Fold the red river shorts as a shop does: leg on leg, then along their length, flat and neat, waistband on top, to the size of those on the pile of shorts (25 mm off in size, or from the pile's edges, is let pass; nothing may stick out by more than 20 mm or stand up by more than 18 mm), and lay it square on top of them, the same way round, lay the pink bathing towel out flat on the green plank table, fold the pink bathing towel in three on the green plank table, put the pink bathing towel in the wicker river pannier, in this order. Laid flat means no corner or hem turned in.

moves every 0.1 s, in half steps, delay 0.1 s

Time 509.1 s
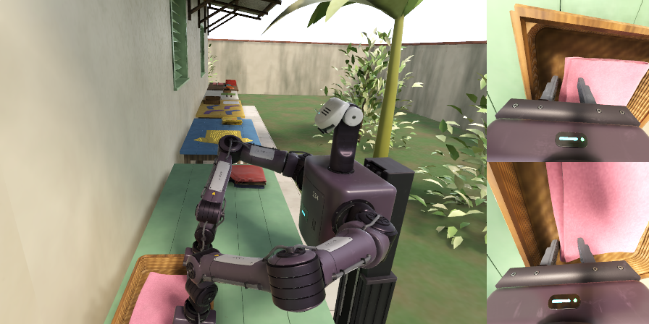C520 R462698469481598499402481494038e491590531 L466697404481598499402481494038e526594360

hold
R502490501 L502490501
R502478501 L502480501
R502464501 L502466501
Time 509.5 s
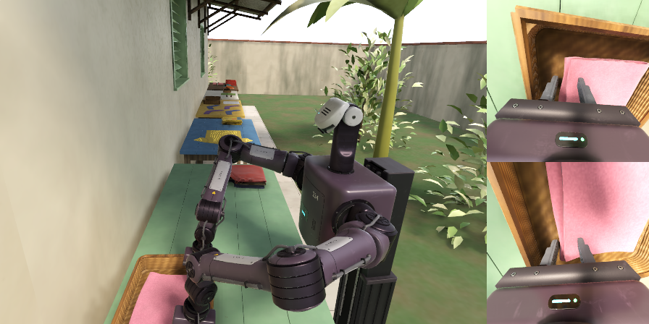C520 R461696469481598499402481494038e491589531 L466696404481598499402481494038e526593359

R504454499e508472502 L503454499
R504444499 L502444501
R506440502500500500504 L504442501497500501503e508470501
R508440502 L508440501e510468501
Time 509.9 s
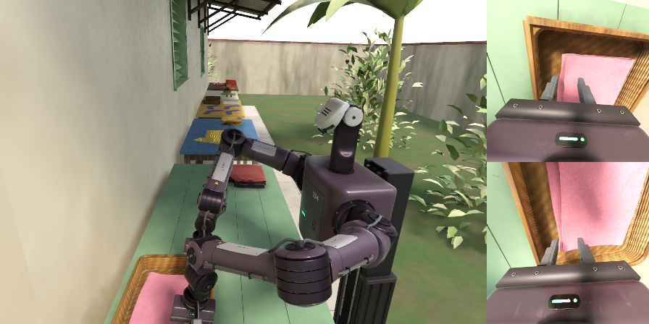C520 R462686469481598499402481494038e493583532 L466686404481598499402481494038e529589358

R510442503500500500517 L512440502500500500516e513472498
R514442502501500498500 L514440502
R518442502501500498521 L516440503501500498519
R523442501 L523442501
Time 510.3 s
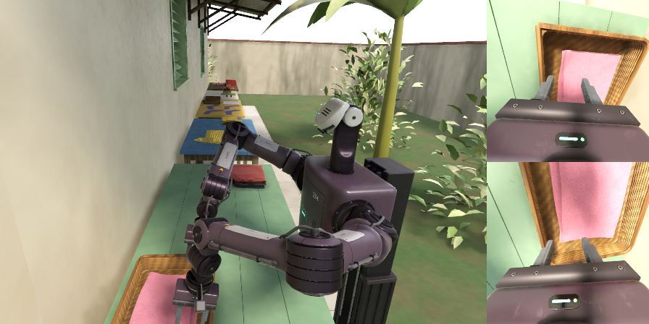C520 R464673469481598499402481494061e496577535 L468672404480598499402480494061e533582357

R525442502501500498514 L527444502501500498515
R528444503e516470507 L528446503e517470499
R530448504501500498512e519468506 L528446503499500497512e520458504
R531450502e525460502 L532448504e522462503
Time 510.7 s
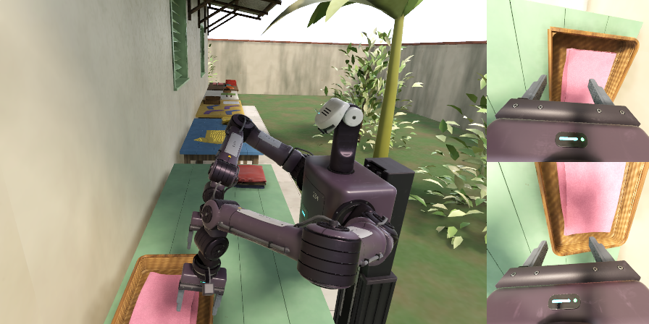C520 R470660469482598499402482494089e500570538 L474660404482598499402482494089e538577355

R535452503501500498507e527460502 L535452503500500500507e525468500
R539452504e523470507 L537452502e530468499
R539454502500500500507e525470508 L541454503500500500506e531464502
R541460503e525470506 L543460504e529472501
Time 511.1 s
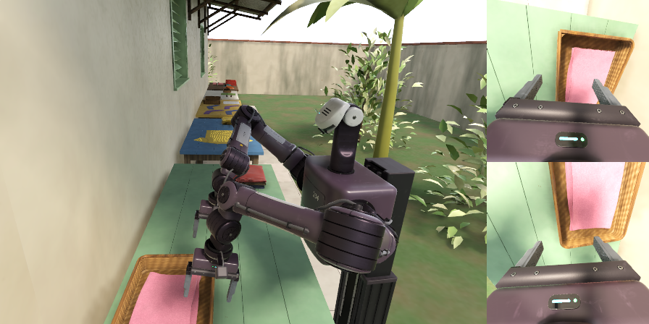C520 R477649470483598499402483494107e505562540 L481649405482598499402482494107e545568355

R539466504e525472506 L539466504499500497503e524484497
R530476504e520480504 L530476504e518490497
R520484502 L520484502500500500500e515488501
R510492501 L510492501
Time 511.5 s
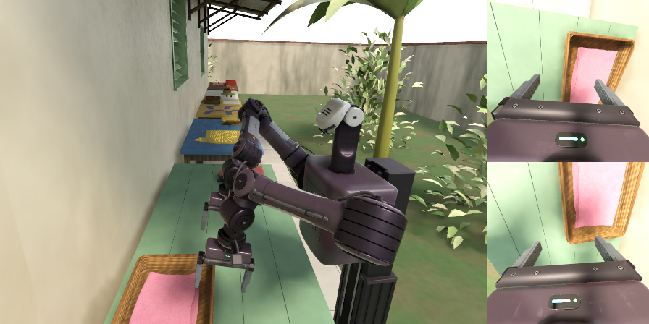C520 R485643470482598499402482494108e511556542 L489643405482598499402482494110e551564354

hold
hold
hold
hold
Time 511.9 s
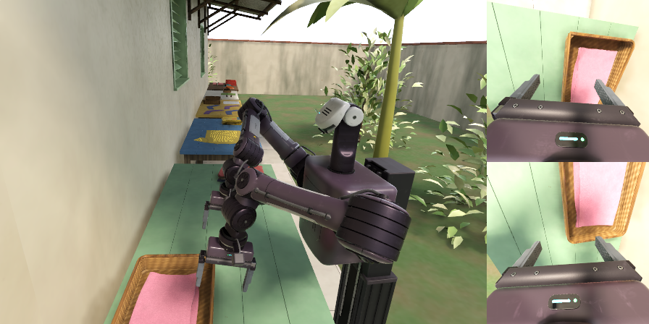C520 R485642470483598499402483494108e512555542 L489642405482598499402482494110e553563354

hold
hold
hold
hold
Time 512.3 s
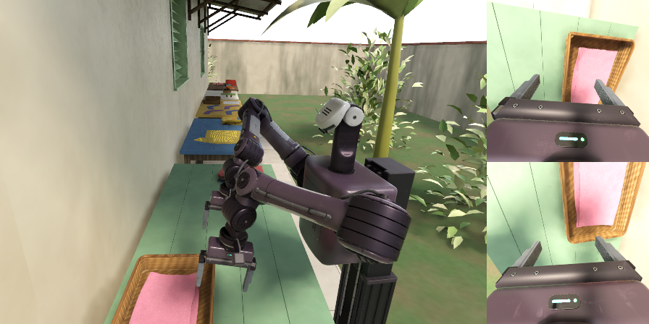C520 R485642470483598499402483494108e512555542 L489642405482598499402482494110e553563354

hold
L503498503
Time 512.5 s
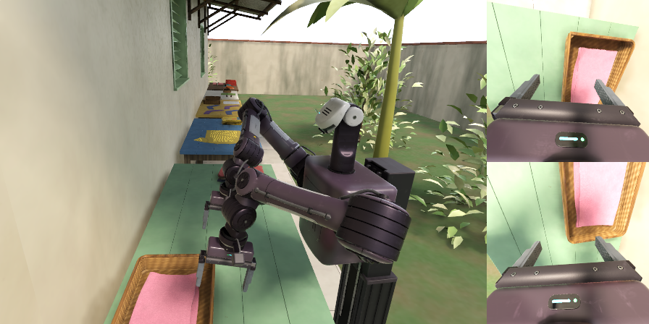C520 R485642470483598499402483494108e512555542 L489642405482598499402482494110e553563354

hold
hold
hold
hold
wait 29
done
